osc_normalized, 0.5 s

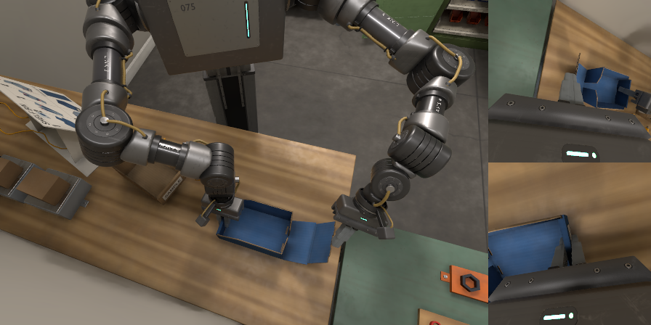R 539 -67 30, 22 -11 -97, -43 -90 0, 9. L 657 224 132, 39 -46 -80, -41 -86 30, 0. Base. Camera 789 33 843, -48 -2 -88, 11 99 -8

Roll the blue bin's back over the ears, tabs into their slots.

[0.000, 0.000, 0.000, 0.000, 0.000, 0.000, 0.89, -0.097, -0.271, -0.001, -0.226, 0.270, -0.062, -0.11, 0.000, 0.000, 0.000]
